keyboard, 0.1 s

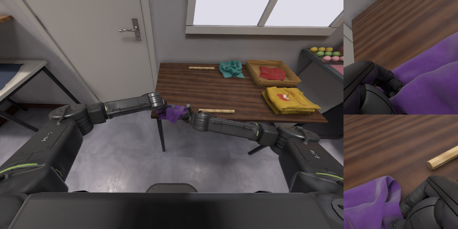R 64 545 380, -67 67 32, 67 36 65, 0, tips 12 31 105, 17 42 105, 3 41 107, -10 38 103, -23 40 92. L -40 563 429, 13 99 -9, -3 -9 -100, 32, tips 13 -16 104, 18 -62 106, 3 -60 104, -11 -60 103, -24 -64 93. Base. Head 0 54. Camera 1339, 0 81 59, 100 0 0

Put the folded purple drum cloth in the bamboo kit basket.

L> r1 s1 z14 thumb 0 -1 0 index 0 -1 0 middle 0 -2 0 ring -1 -4 -1
